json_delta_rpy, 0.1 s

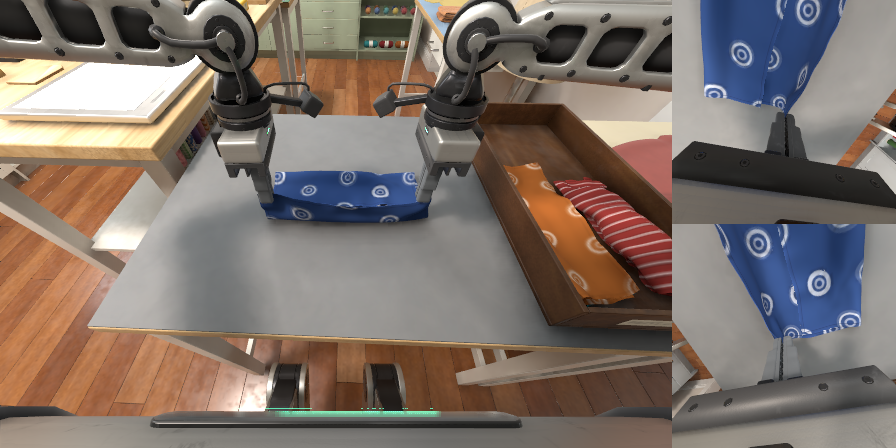R 397 -145 66, -10 0 -100, 99 -6 -10, 2. L 391 114 69, -9 1 -100, -99 -6 9, 2. Base. Head 0 53. Camera 114 0 351, 61 0 -80, 0 -100 0

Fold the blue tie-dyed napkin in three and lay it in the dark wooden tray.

{"right": {"position": {"x": 9.7, "y": -0.3, "z": 1.6}, "rotation": {"roll": 0.0, "pitch": 0.8, "yaw": -0.3}, "grip": 0.05}, "left": {"position": {"x": 9.9, "y": 0.5, "z": 1.5}, "rotation": {"roll": 0.0, "pitch": 1.2, "yaw": 0.0}, "grip": 0.00}}
